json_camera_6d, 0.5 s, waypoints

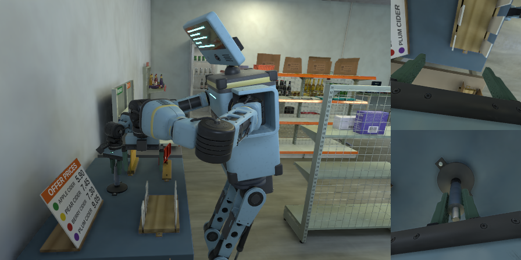R -381 200 1204, -4 96 26, -94 -13 32, 24. L -183 132 885, -3 96 27, 100 1 9, 110. Base. Camera 619, 4 -96 -26
{"right": {"position": [-0.381, 0.200, 1.204], "rotation": [-0.345, 0.233, -0.909, -0.938, -0.130, 0.322], "gripper": 0.024}, "left": {"position": [-0.183, 0.132, 0.885], "rotation": [-0.083, -0.268, 0.960, 0.996, 0.009, 0.089], "gripper": 0.110}, "base": [0.000, 0.000, 0.000]}

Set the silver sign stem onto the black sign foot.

{"right": {"position": [-0.382, 0.203, 1.206], "rotation": [-0.355, 0.236, -0.905, -0.934, -0.139, 0.330], "gripper": 0.039}, "left": {"position": [-0.184, 0.132, 0.885], "rotation": [-0.084, -0.271, 0.959, 0.996, 0.009, 0.089], "gripper": 0.110}, "base": [0.000, 0.000, 0.000]}
